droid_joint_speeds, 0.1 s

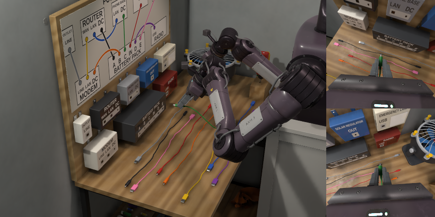R joints 10 8 0 119 -11 -95 25, 551 -260 241, 56 -14 -82, -23 -97 0, 10. L joints 35 6 -54 98 -4 -100 71, 542 -25 201, 55 15 -82, 27 -96 0, 10. Torso joints 795. Base. Camera -75 1396 1085, 38 -78 -50, -90 -43 -1

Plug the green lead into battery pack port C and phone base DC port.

[-0.01, 0.00, 0.00, 0.02, -0.01, 0.00, 0.02, 1.00, -0.01, 0.00, 0.03, 0.03, -0.04, -0.03, 0.02, 1.00, -0.095, 0.000, 0.000, 0.00]
